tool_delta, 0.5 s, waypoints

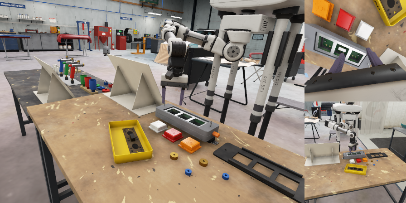R 106 280 751, 0 100 -1, -99 1 16, 66. Base. Camera 407, 2 36 93, 100 -6 0

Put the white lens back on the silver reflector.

R532538517500500401500 B500500500
